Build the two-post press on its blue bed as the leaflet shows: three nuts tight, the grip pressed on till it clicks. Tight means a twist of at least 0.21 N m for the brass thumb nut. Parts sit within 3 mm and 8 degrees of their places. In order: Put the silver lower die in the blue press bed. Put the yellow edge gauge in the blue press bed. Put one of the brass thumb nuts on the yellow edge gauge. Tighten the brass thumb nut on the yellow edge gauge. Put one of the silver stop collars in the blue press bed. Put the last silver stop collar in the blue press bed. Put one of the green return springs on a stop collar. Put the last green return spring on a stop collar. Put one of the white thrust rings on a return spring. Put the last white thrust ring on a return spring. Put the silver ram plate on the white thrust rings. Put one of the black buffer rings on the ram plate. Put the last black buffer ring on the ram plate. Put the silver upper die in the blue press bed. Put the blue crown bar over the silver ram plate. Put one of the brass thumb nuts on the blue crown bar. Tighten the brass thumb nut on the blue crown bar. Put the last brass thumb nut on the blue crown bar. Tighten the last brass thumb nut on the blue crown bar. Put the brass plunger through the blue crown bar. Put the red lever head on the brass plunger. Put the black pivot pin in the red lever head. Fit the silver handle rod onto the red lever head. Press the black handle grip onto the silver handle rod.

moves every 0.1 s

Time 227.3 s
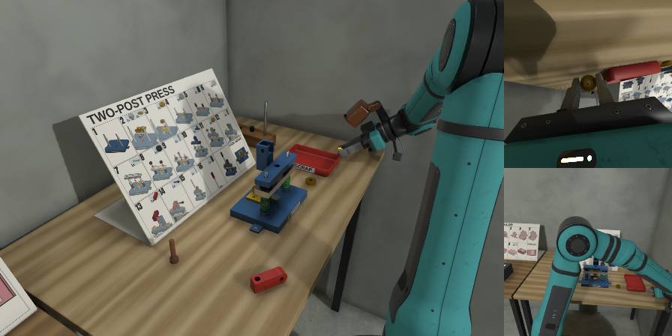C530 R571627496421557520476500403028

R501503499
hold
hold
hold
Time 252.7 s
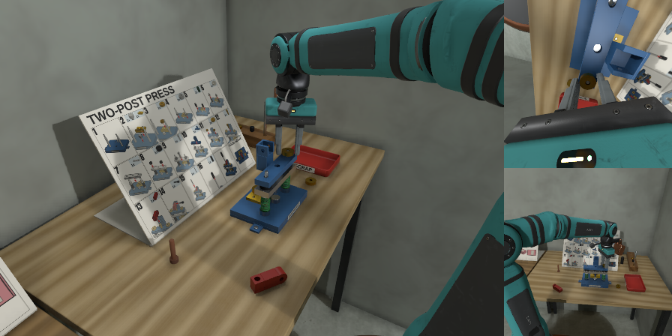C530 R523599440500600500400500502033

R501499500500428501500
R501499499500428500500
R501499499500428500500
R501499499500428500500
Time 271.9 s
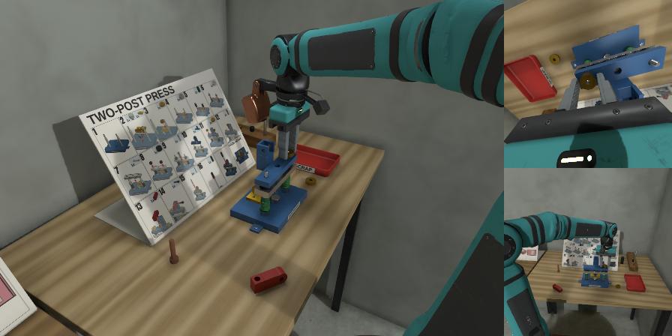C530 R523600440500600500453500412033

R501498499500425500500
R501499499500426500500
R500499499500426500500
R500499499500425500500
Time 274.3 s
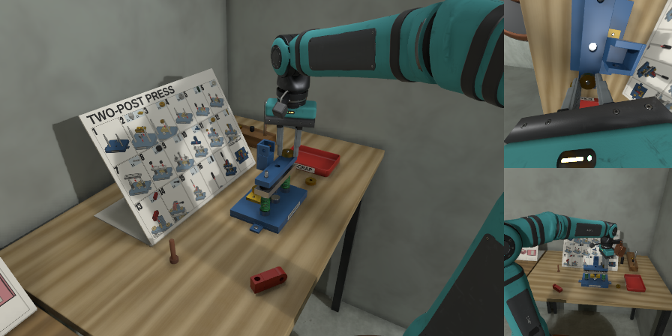C530 R523600440500600500401500515027

R500499499500575500500
R500499499500575500500
R500499499500575500500
R500499499500575500500
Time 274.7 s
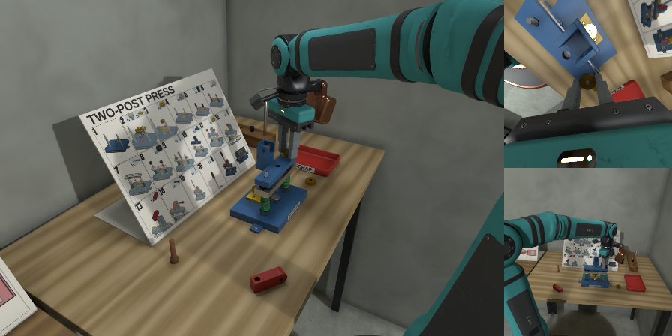C530 R524600440500600500452500588027

R500499499500575500500
R500499499500575500500
R500499499500575500500
R500499499500571500500
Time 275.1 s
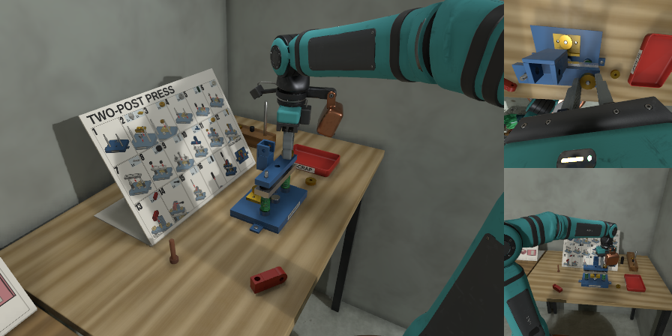C530 R524600440500600500531500595027

R500499499500552500500
R500499499500530501500
hold
hold
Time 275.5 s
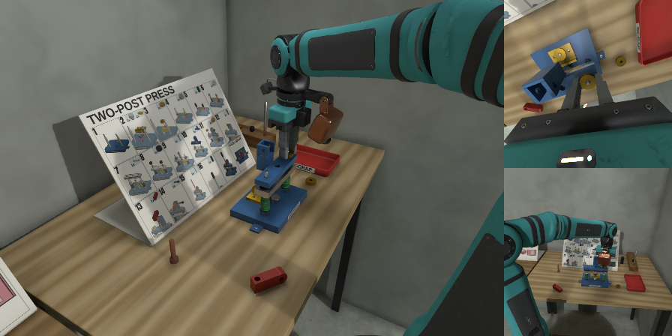C530 R524600440500600500562500579027

hold
R500499500500501500500
hold
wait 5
R500499499500514501500
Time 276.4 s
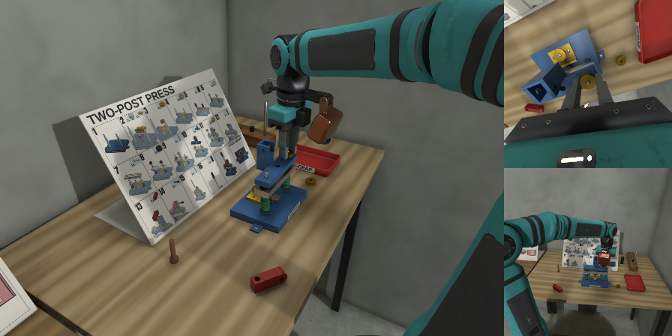C530 R524600440500600500563500578027

R500499499500526501500
R500499499500527501500
hold
hold
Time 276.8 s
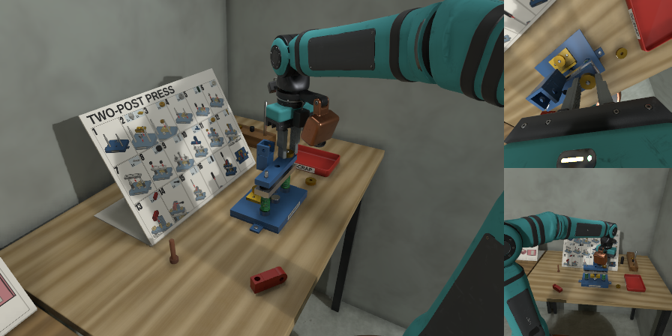C530 R524600440500600500579500561027

hold
hold
hold
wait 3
R500499500500500500514
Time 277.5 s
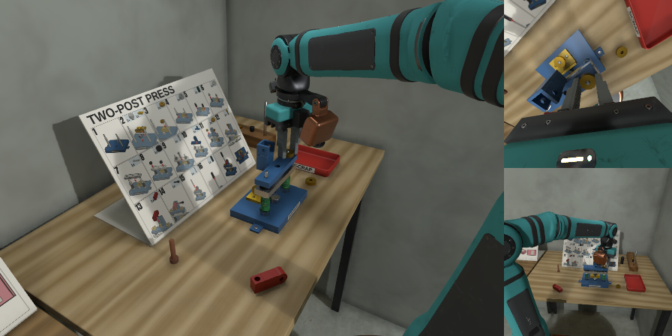C530 R524600440500600500580500559027

R500499500500495500506
R500499500500477500500
R501499499500457500500
R501499499500441501500
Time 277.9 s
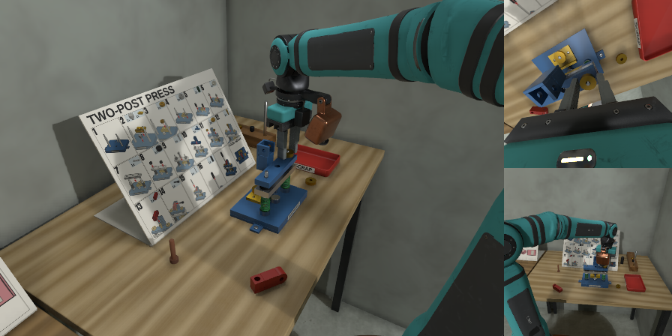C530 R523600440500600500562500578033

R501499499500433501500
R501499499500431500500
R501499499501430500500
R501498499501430500500
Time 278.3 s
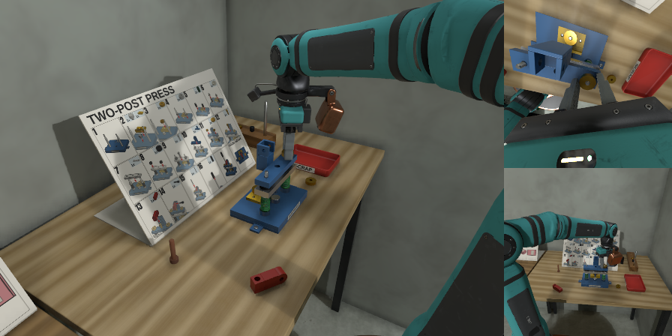C530 R523600440500600500492500600033

R501498499501430500500
R501498499500430500500
R501499499500430500500
R500499499500429500500
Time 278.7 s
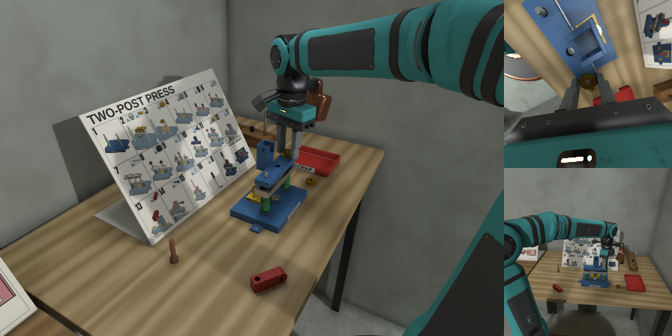C530 R523600440500600500425501566033

R500499499500433501486
R501499499500452501500
R501499499500477501500
R501499499500513500500
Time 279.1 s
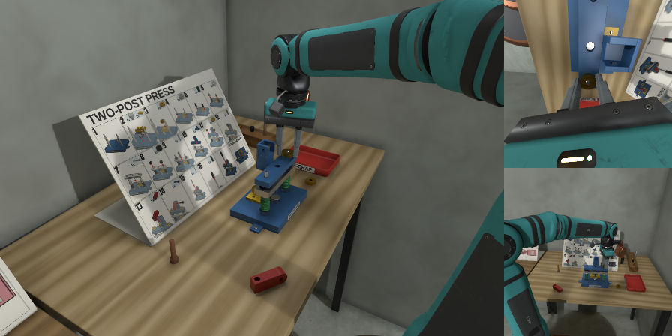C530 R524600440500600500403500523028

R500499499501542500500
R500499499501563500500
R500499499500572500500
R500499499500575500500
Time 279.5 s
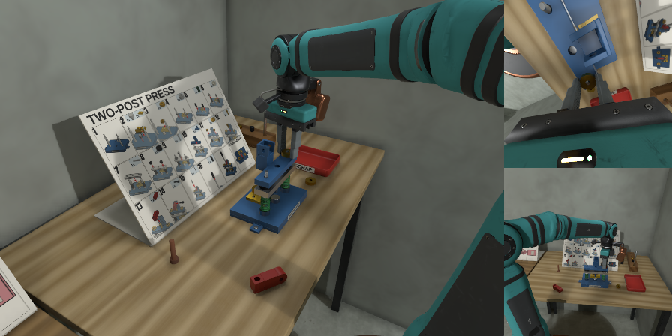C530 R524600440500600500435500576027

R500498499500576500500
R500498499500576500500
R500498499500576500500
R501498499500576500500
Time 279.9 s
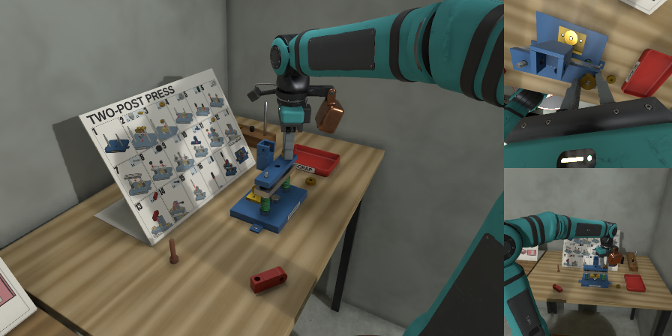C530 R523600440500600500510500599028

R501499499500572500500
R501499499500553500500
R501499499500532500500
hold
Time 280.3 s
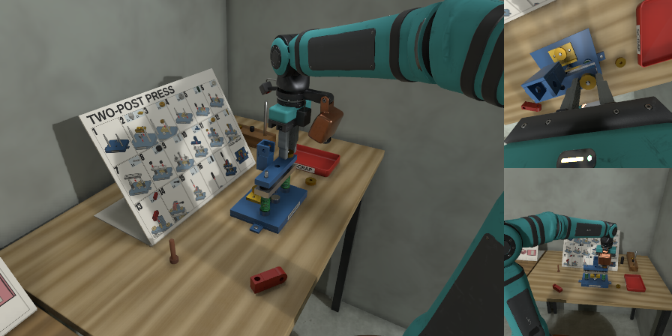C530 R523600440500600500561500579029

hold
hold
hold
hold
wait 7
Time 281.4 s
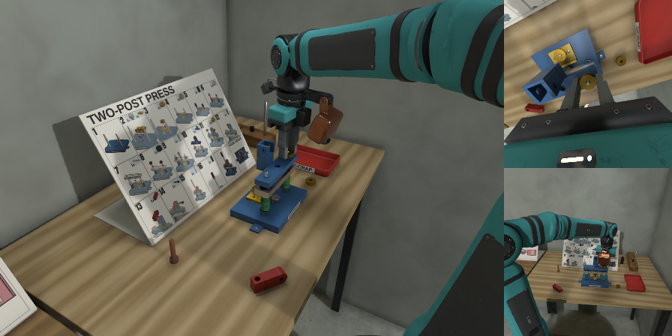C530 R523600440500600500563500578029

hold
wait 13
R501499499500514500500
R501499499500526500500
R501499499500527500500
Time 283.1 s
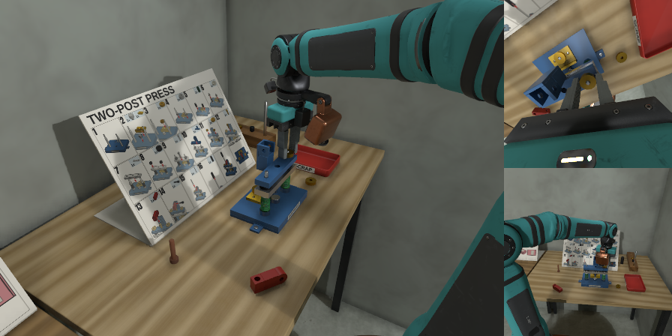C530 R523600440500600500574500567028

hold
hold
hold
hold
hold
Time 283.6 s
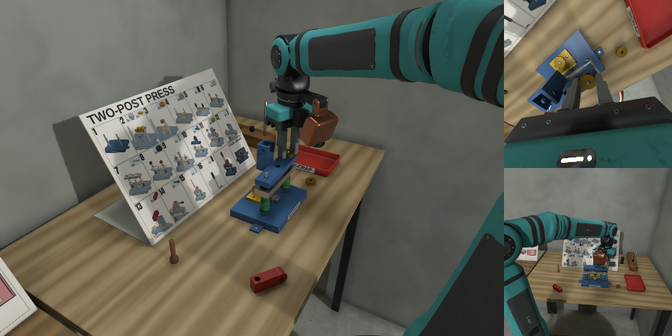C530 R524600440500600500581500559027

hold
hold
R500499500500500500500
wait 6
R500499499500500500515
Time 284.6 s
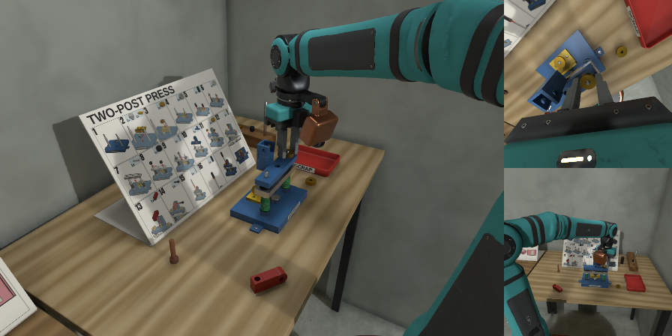C530 R524600440500600500581500559027

R500499499500500500512
hold
hold
R501498499
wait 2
R501488499
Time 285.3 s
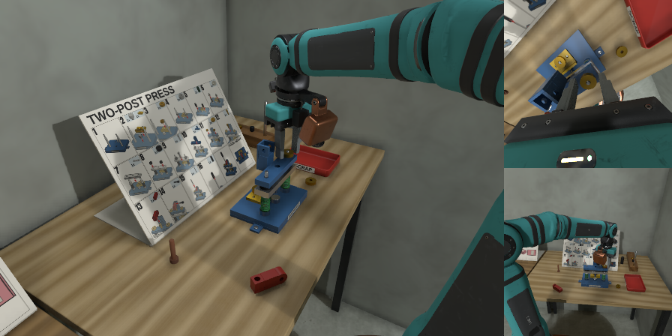C530 R523600440500600500581500559039

R502478500501498500503
R508470505501492500500
R516471511500485500500
R525481519500479500500
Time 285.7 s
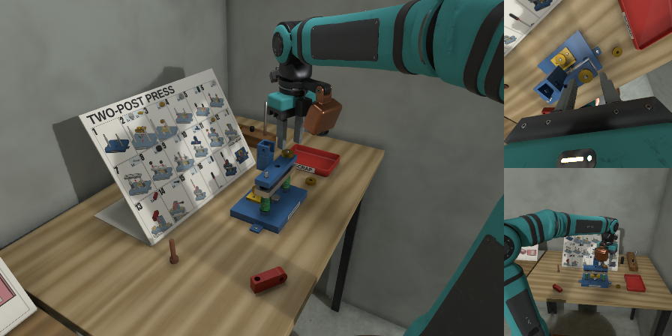C530 R525592441500600500577500564042

R530495524500477500504
R531511525500476500500
R529523523500475500500
R526532520500475500500
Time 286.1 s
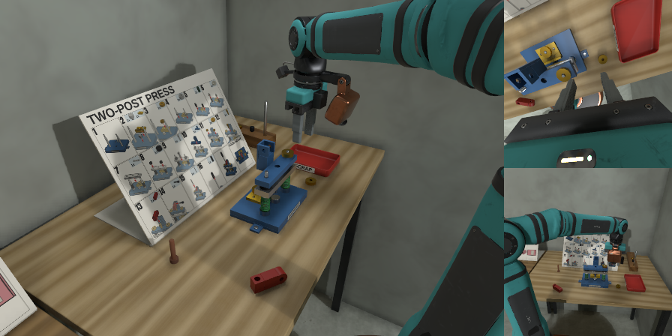C530 R533592448500600500561500579046

R522538516501475500500
R517542513501475500500
R513544509501475500500
R510545507501475500500
